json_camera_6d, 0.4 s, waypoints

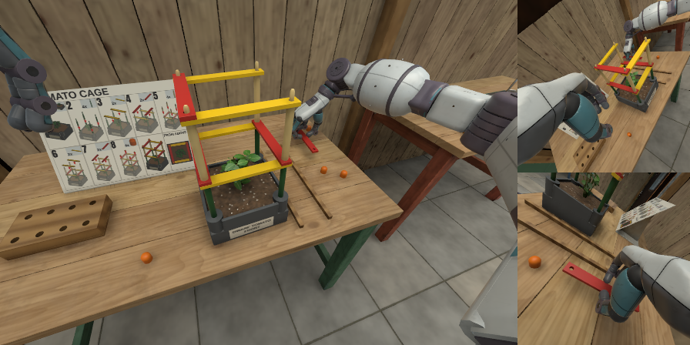R 176 -139 806, -3 73 68, -96 18 -23, 7, tips 24 37 133, 26 76 135, 9 54 80. L -247 -41 188, 0 73 68, -21 67 -71, 36, tips 21 -30 153, 34 -86 154, 9 -86 155. Base. Head -32 43. Camera 494, 0 -73 -68
{"right": {"position": [0.176, -0.139, 0.806], "rotation": [0.290, 0.655, -0.698, -0.957, 0.179, -0.229], "gripper": 0.007, "thumb": [0.024, 0.037, 0.133], "index": [0.026, 0.076, 0.135], "middle": [0.009, 0.054, 0.080]}, "left": {"position": [-0.247, -0.041, 0.188], "rotation": [0.977, 0.144, -0.157, -0.213, 0.668, -0.713], "gripper": 0.036, "thumb": [0.021, -0.030, 0.153], "index": [0.034, -0.086, 0.154], "middle": [0.009, -0.086, 0.155]}, "base": [0.000, 0.000, 0.000], "head": [-0.563, 0.754]}

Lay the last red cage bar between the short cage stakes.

{"right": {"position": [0.173, -0.143, 0.796], "rotation": [0.290, 0.655, -0.698, -0.957, 0.172, -0.236], "gripper": 0.000, "thumb": [0.025, 0.047, 0.130], "index": [0.028, 0.066, 0.130], "middle": [0.009, 0.056, 0.079]}, "left": {"position": [-0.247, -0.042, 0.188], "rotation": [0.977, 0.143, -0.158, -0.213, 0.666, -0.715], "gripper": 0.037, "thumb": [0.021, -0.030, 0.153], "index": [0.034, -0.086, 0.154], "middle": [0.009, -0.087, 0.154]}, "base": [0.000, 0.000, -0.001], "head": [-0.561, 0.753]}
